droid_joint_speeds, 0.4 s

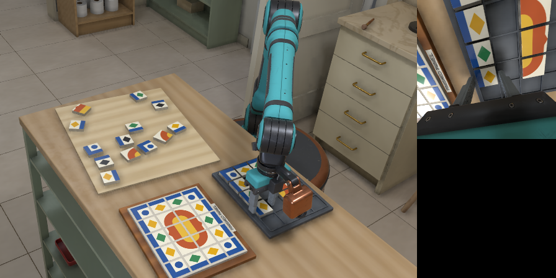R joints -38 19 83 -1 78 -40, 681 463 898, 0 1 -100, -98 21 0, 53. Camera 1524 989 1824, -60 -53 -60, -71 70 9

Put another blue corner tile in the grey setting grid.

[0.10, -0.08, 0.01, 0.00, 0.07, 0.20, 0.52]
